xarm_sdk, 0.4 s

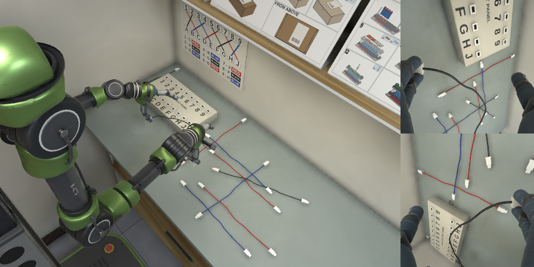R 571 -102 175, 47 16 -87, -82 -28 -50, 122, tips 0 -70 145, 12 69 147, -12 69 147. L 569 153 172, 48 -16 -86, 82 -26 50, 122, tips 0 70 145, 12 -68 147, -12 -68 147. Base. Camera 10 -735 1218, 43 49 -76, 76 -65 0
right.set_servo_cartesian([571.1, -101.8, 175.1, -149.9, 0.0, -71.4])
right.set_gripper_position(821)
right.move_thumb(0.0, -69.9, 145.5)
right.move_index(11.5, 68.9, 146.8)
right.move_middle(-11.5, 68.9, 146.6)
left.set_servo_cartesian([568.8, 152.7, 172.4, 149.9, 0.3, 72.2])
left.set_gripper_position(819)
left.move_thumb(0.0, 70.4, 145.4)
left.move_index(11.5, -68.3, 146.9)
left.move_middle(-11.5, -68.3, 146.9)
base.move(0.0, 0.0, 0.0)

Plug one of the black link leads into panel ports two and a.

right.set_servo_cartesian([566.1, -102.8, 174.6, -150.0, -0.1, -71.4])
right.set_gripper_position(711)
right.move_thumb(0.0, -51.0, 145.7)
right.move_index(11.5, 68.6, 146.5)
right.move_middle(-11.5, 69.5, 146.2)
left.set_servo_cartesian([564.7, 153.8, 171.3, 149.9, 0.2, 72.1])
left.set_gripper_position(711)
left.move_thumb(0.0, 51.4, 145.7)
left.move_index(11.5, -68.5, 146.7)
left.move_middle(-11.5, -69.2, 146.9)
base.move(0.0, -0.1, 0.0)
